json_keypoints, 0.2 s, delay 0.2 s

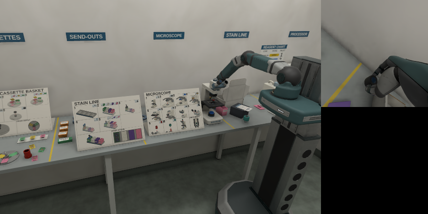R 120 -725 70, 0 0 -100, 6 -100 0, 14, tips 15 25 124, 16 65 125, 6 44 64. Base. Camera 995 884 796, -22 -87 -43, -97 23 3
{"arm": {"points": [120.0, -724.5, 190.1, 118.8, -707.9, 70.1, 120.9, -741.6, 70.2], "thumb": [15.0, 25.4, 124.1], "index": [15.9, 64.6, 125.1], "middle": [6.5, 43.7, 64.1]}, "base": [0.0, 0.0, 0.000]}

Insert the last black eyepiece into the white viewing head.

{"arm": {"points": [136.3, -708.5, 249.8, 127.1, -697.0, 130.2, 130.4, -717.3, 129.8], "thumb": [17.9, 49.1, 116.9], "index": [19.0, 42.6, 117.0], "middle": [6.5, 44.7, 62.2]}}
